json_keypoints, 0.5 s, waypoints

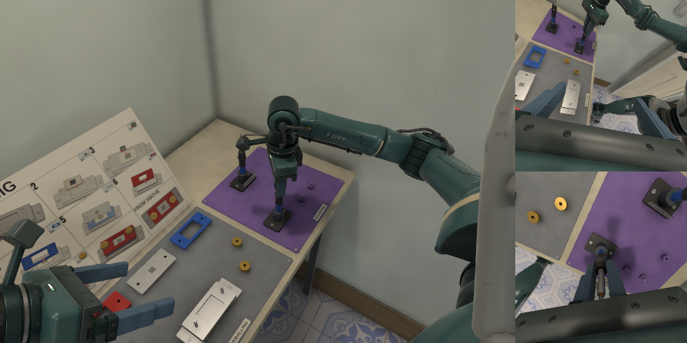R 450 -366 122, 0 0 -100, 66 -75 0, 18. L 445 31 282, -27 -79 -55, -94 11 31, 110. Base. Camera 196 122 693, 40 -61 -69, -84 -54 0
{"right": {"points": [450.4, -365.3, 242.3, 437.2, -351.5, 122.3, 462.8, -380.2, 122.3]}, "left": {"points": [477.6, 125.8, 348.6, 383.4, 38.4, 302.5, 506.2, 24.1, 262.2]}, "base": [0.0, 0.0, 0.000]}

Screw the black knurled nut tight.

{"right": {"points": [450.7, -365.6, 242.3, 432.4, -347.2, 122.2, 468.0, -387.0, 122.5]}, "left": {"points": [477.5, 125.5, 348.8, 383.3, 38.1, 302.6, 506.1, 23.8, 262.3]}, "base": [-0.1, 0.0, 0.000]}
